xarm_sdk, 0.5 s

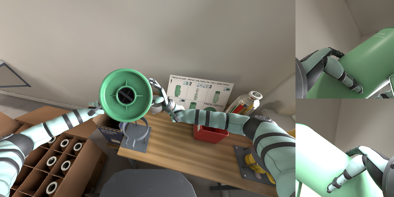R 425 11 407, -16 96 24, 66 -8 75, 81, tips 15 -20 100, 18 90 104, 4 93 104. L 431 99 408, -30 -93 21, -66 4 -75, 81, tips 16 19 100, 18 -89 104, 5 -92 103. Base. Head 0 45. Camera 108 1 733, 66 0 -75, 0 -100 0
right.set_servo_cartesian([424.6, 10.5, 407.4, 72.3, -38.3, -159.3])
right.set_gripper_position(850)
right.move_thumb(15.2, -19.6, 99.5)
right.move_index(18.2, 90.3, 103.8)
right.move_middle(3.7, 93.0, 104.1)
left.set_servo_cartesian([430.9, 98.6, 408.4, -74.1, -38.9, 151.9])
left.set_gripper_position(850)
left.move_thumb(15.8, 19.0, 99.9)
left.move_index(18.5, -89.3, 104.2)
left.move_middle(4.6, -92.4, 103.5)
base.move(0.0, 0.0, 0.0)
head.move(0.1, 45.1)

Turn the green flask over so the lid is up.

right.set_servo_cartesian([432.5, 1.0, 421.3, 83.2, -15.0, -164.8])
right.set_gripper_position(845)
right.move_thumb(12.6, -3.7, 104.6)
right.move_index(17.2, 85.8, 105.3)
right.move_middle(3.2, 88.9, 105.2)
left.set_servo_cartesian([437.7, 72.5, 420.2, -83.6, -15.4, 156.2])
left.set_gripper_position(848)
left.move_thumb(13.0, 4.8, 104.8)
left.move_index(17.3, -84.5, 106.0)
left.move_middle(3.9, -88.5, 104.6)
base.move(0.3, 0.2, 0.0)
